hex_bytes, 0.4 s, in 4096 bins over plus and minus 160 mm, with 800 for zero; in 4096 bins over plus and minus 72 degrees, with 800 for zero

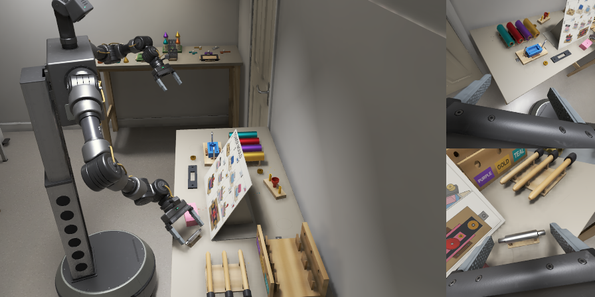R -119 1065 1105, 64 64 -42, -55 -1 -83, 110. L -275 821 1983, 58 69 -43, -59 0 -81, 110. Base. Camera 1968, 0 53 85, 100 0 0

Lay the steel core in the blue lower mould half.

8007FB856800800800013800800800800800800000800800800
